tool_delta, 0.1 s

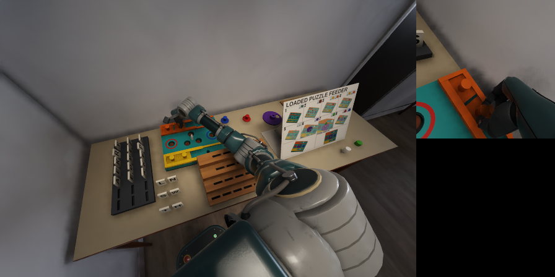R -161 635 545, 0 100 0, -62 0 78, 7, tips 15 31 124, 16 61 125, 6 45 62, -10 43 56, -22 41 51. Base. Head -34 54. Camera 691, 0 82 58, 100 0 0

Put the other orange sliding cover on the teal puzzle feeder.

R503501501500500500493t501510497i502490497m500500500r500499500l501500500 B500500500 E501500
